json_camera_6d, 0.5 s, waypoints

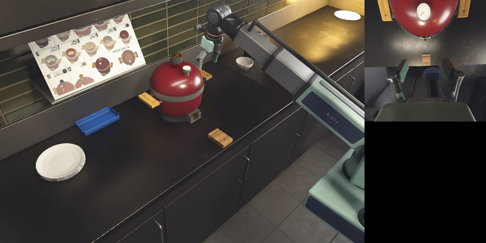R 101 -244 1306, -14 64 76, 75 -43 51, 79. Base. Camera 1028, 0 -76 -65
{"arm": {"position": [0.101, -0.244, 1.306], "rotation": [-0.650, -0.636, 0.416, 0.747, -0.433, 0.505], "gripper": 0.079}, "base": [0.000, 0.000, 0.000]}

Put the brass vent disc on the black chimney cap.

{"arm": {"position": [0.104, -0.242, 1.303], "rotation": [-0.652, -0.633, 0.418, 0.746, -0.433, 0.507], "gripper": 0.079}, "base": [0.000, 0.000, 0.000]}
